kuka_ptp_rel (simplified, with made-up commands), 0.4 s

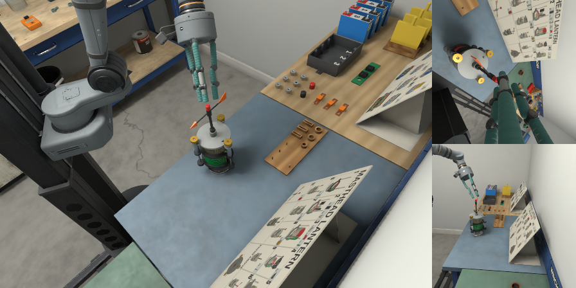R joints -9 17 5 105 -66 89 -63, 476 -197 1157, -10 -61 -79, 68 -62 39, 31. Torso joints 777. Base. Camera 411 -763 1667, 7 62 -78, 96 -26 -12

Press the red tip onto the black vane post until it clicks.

PTP_REL {A1 11.60, A2 0.87, A3 0.03, A4 -11.04, A5 18.88, A6 5.62, A7 -19.85}
